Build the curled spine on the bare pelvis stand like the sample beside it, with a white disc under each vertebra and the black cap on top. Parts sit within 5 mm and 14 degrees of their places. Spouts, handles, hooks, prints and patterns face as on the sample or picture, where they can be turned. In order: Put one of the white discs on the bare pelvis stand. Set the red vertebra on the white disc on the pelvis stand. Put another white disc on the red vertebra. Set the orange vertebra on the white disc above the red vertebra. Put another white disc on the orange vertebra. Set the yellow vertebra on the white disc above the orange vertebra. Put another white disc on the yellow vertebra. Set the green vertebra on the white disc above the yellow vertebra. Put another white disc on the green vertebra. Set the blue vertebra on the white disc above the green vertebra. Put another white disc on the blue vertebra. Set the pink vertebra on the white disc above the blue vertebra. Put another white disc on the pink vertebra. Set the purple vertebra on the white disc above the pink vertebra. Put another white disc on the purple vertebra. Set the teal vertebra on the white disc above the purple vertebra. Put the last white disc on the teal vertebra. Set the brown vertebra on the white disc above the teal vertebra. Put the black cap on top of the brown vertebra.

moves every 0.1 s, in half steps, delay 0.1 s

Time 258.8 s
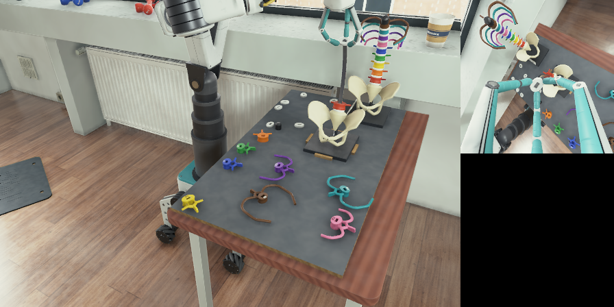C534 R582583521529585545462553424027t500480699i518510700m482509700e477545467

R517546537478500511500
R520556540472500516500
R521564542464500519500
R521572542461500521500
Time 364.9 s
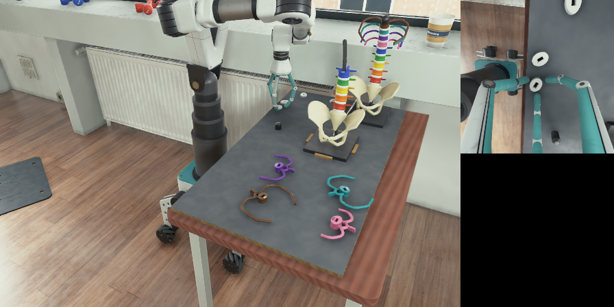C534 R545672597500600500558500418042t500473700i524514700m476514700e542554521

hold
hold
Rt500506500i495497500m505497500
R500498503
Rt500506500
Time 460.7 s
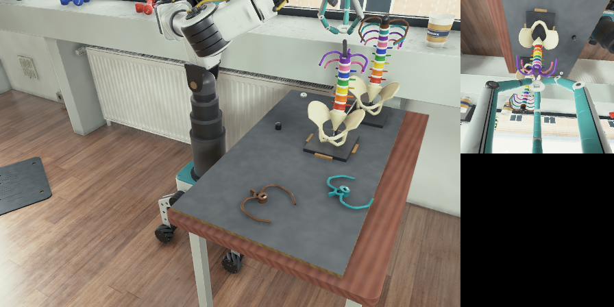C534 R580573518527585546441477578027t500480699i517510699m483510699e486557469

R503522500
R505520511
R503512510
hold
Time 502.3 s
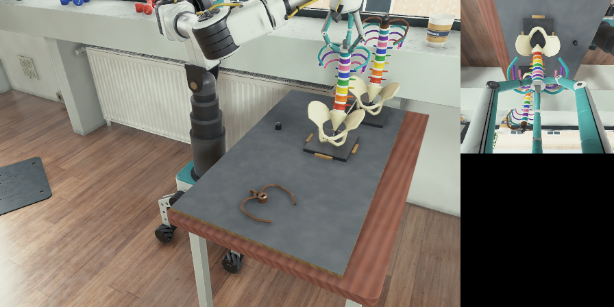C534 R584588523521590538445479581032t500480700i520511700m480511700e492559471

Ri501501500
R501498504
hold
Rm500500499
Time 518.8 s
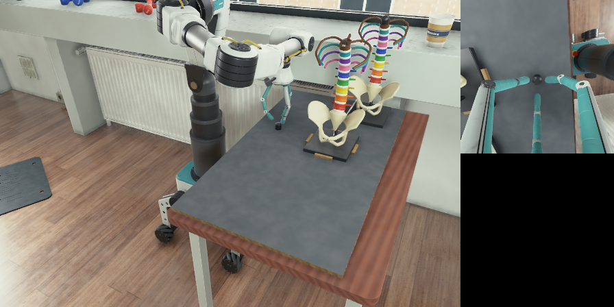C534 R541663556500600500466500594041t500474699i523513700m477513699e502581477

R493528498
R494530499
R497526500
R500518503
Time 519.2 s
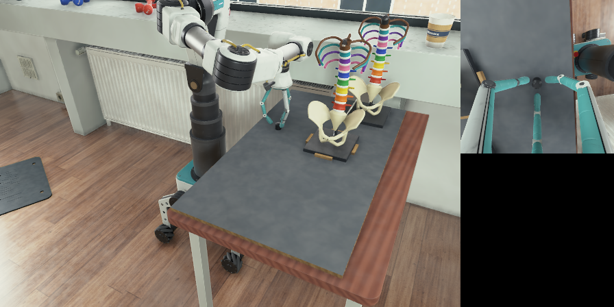C534 R540668555500600500466500594041t500474699i523513700m477513699e501584476

R500512503
R500506503
hold
hold
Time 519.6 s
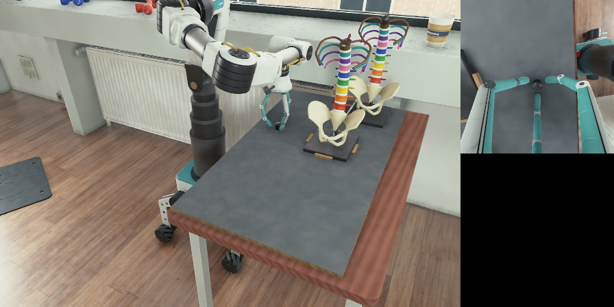C534 R540670555500600500466500594041t500474699i523513700m477513699e501585476

hold
Rt500505500i495497500m504498500
hold
Rt500505500i495497500m504498500
Rt500505500i495497500m503498500
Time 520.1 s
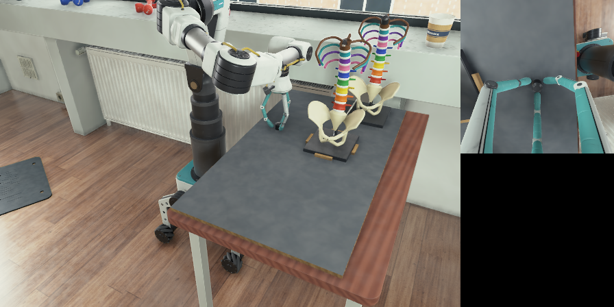C534 R540671555500600500466500594031t500478699i519511700m481512699e501585476

Rt500505500i495497500m503498500
Rt500505500i495497500m503498500
Rt500505500i495497500m503498500
Rt500499500i499500500m499500500
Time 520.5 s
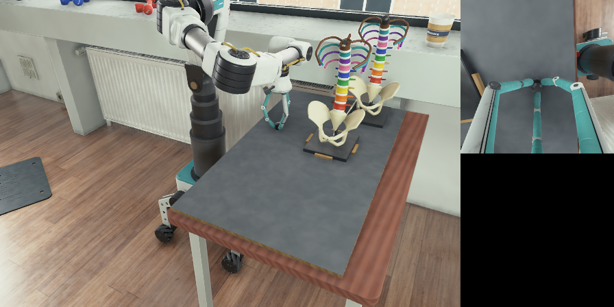C534 R540671555500600500466500594022t500484700i514508700m483510699e501585476

Rt500507497i490494496m509494497
Rt500515494i481489491m519489492
Rt500521492i474485488m527485489
Ri476485489
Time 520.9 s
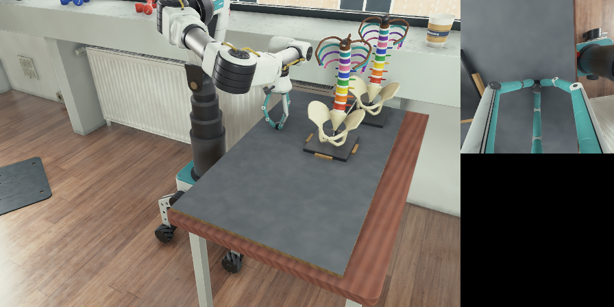C534 R540671555500600500466500594018t500486698i512507699m484509699e501585476

Rt500518494
Rt500512496i483490493m518489493
Rm517489493
hold
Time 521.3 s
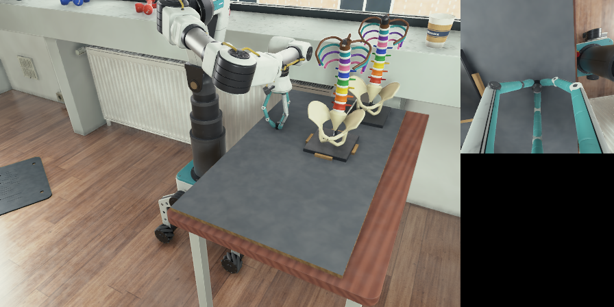C534 R540671555500600500466500594018t500486698i512507699m485510699e501585476

hold
R500490503
R500476503
R502450499
R501426492502500499500
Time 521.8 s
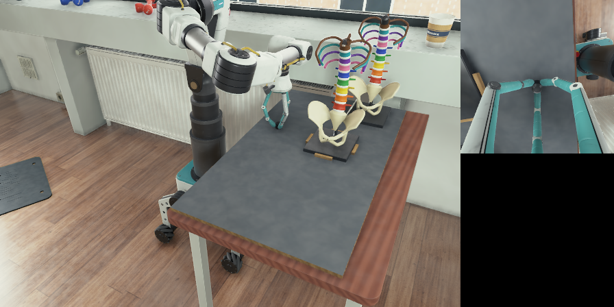C534 R540669555500600500466500594018t500486698i512507699m485509699e501585476

R503400480505498496500e464442472
R503384470508496494500
R506374461511496492500
R507370455514494492500i482491493m518488493
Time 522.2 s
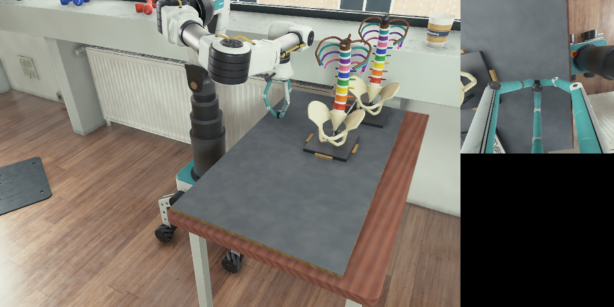C534 R540655552502600503465498594018t500486698i512507699m485509699e497576473

R509370449516494491500
R509370449516494491500t500513496i481490492m519488492
R512370449516494491500t500512497i483491493m518489493
R515370449516494491500
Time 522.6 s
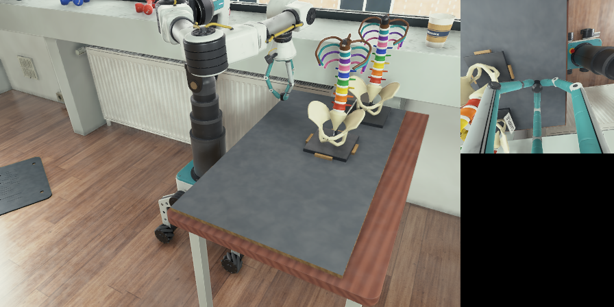C534 R542633544507599511462492592018t500486698i512507699m484509699e483568467

R518372447516494491500e435466486
R520374446516494491500
R527376445516494488500
R533378446516494488500
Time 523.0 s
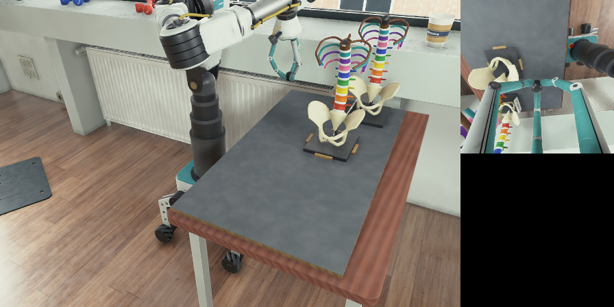C534 R545611535512597521458486589018t500485699i512507699m484509699e472562464

R543382446516494488500
R551386445516494488500
R565394447517492485500
R578404448517494485500
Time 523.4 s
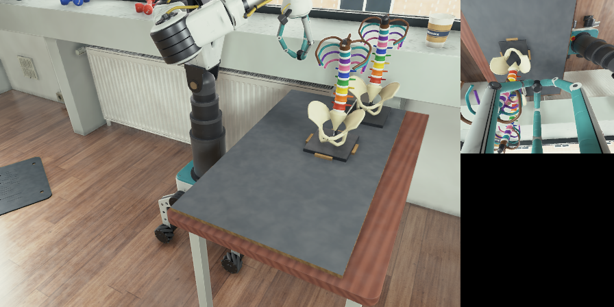C534 R552591526517593531453480586018t500485699i512507699m484509699e469559464

R587420453515494487500
R589434459513496488500e548484515
R583454471512496489500t500514496i482490493m520488492
R571470482510496490500t500516494i479488491m523487490
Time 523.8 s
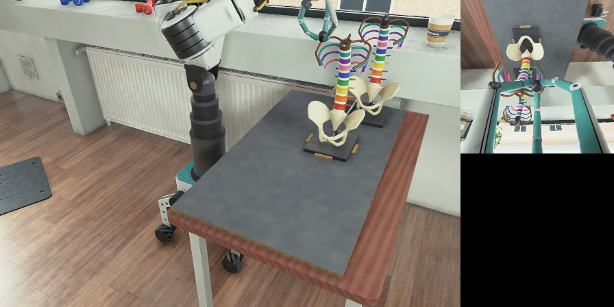C534 R567576518522588541448475582018t500485699i512507699m484509699e477556466

R555494497t500512495i483491493m519489492
R542510506504500495500t500512496
R527518513
R512516513
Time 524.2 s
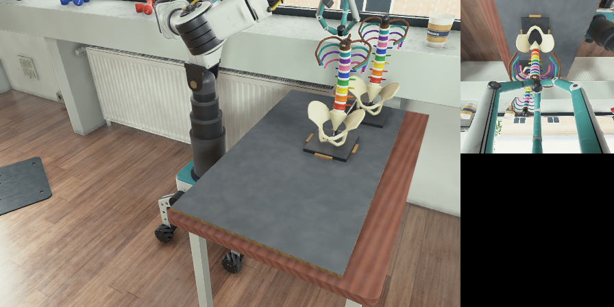C534 R578574516525585546446473580018t500485698i512507699m485509699e483555468

R504510509
hold
R499500506
hold
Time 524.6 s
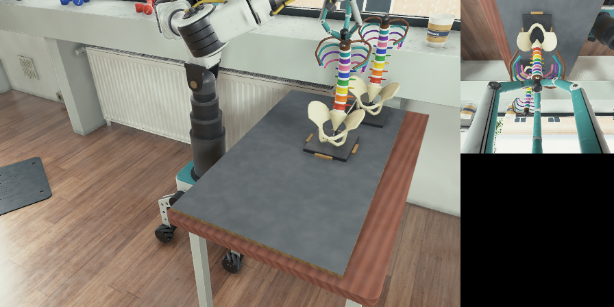C534 R580576517526585546446474580018t500485699i512507699m485509699e484557468

hold
R499500506
R500502507502500499500
R502506509
R502506509
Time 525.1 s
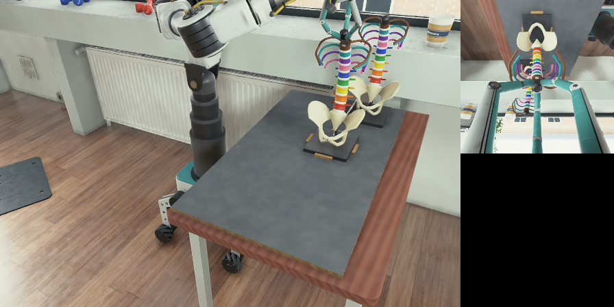C534 R580577518526585546446473580018t500485699i512507699m485509699e484557468

R503508510
R503506510
R504508509
R503506508
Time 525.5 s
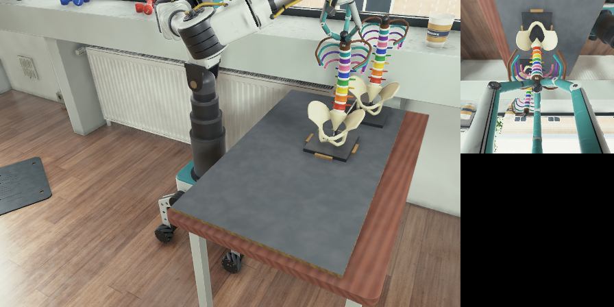C534 R580578519527585546446473580018t500485699i512507699m485509699e484558468

R502508509
R502506509
R502508509
R502506509
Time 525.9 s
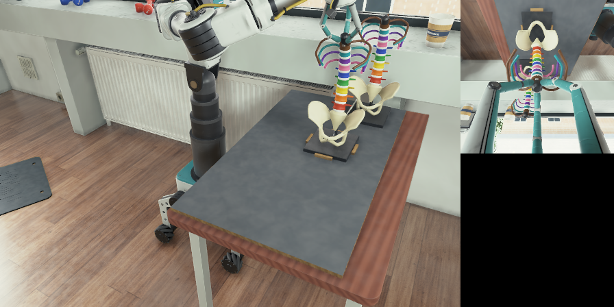C534 R581580520527585546446473580018t500485699i512507699m485509699e484559468

R503508510t499513496i482490493m520488492
R504510512t499515495i479489491m522487490
R504510512t499518494i477488490m524485489
Rt499519494i476487490m525485489
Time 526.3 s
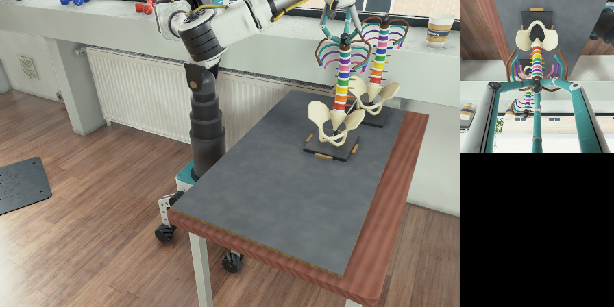C534 R581580520527584546446473580018t500485698i512506699m485509698e484559468

Rt499519494
Rt499518494
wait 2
R504512512
R505514514498498501500
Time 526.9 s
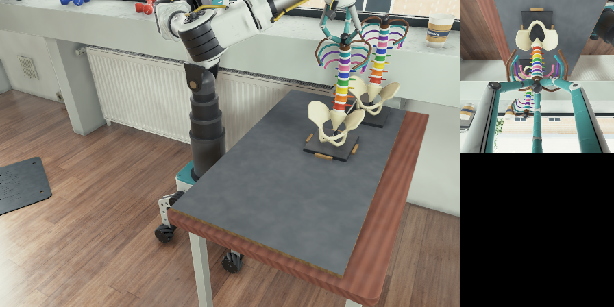C534 R581580520527584546446473580017t500485699i512506699m485509698e485559468

R506516515497498502500
R507518517
R507518517497500502500
R507518517497500502500t499519494i475489490m524484490
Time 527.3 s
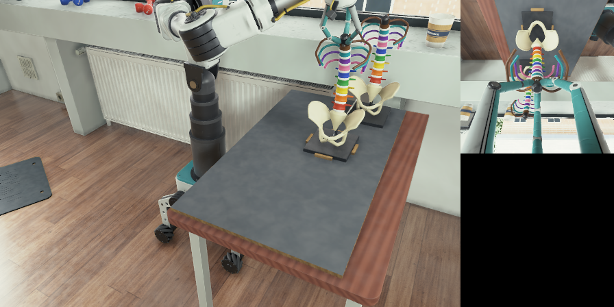C534 R581581520527585546446474580017t500485699i512506699m486509698e486559468

R506518515497500502500
R506518515497500502500
hold
hold
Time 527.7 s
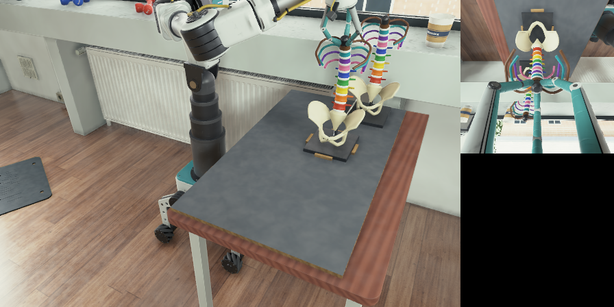C534 R582582521526586545446475580017t500485699i512506699m485509698e486559469

hold
hold
R502506509
R501502504502500499500
R500498503504500499500
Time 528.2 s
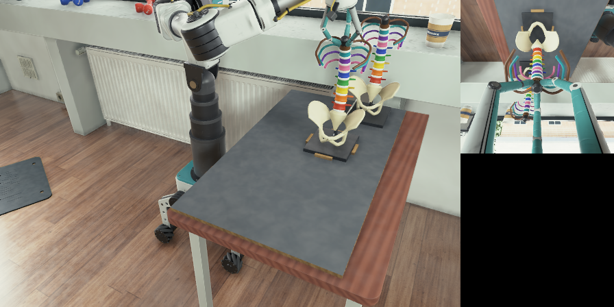C534 R582583521526586544446475580017t500485699i511506699m485508698e486559469

R497494500
R498494501503500498500
hold
Rt499512496i484492494m518487492
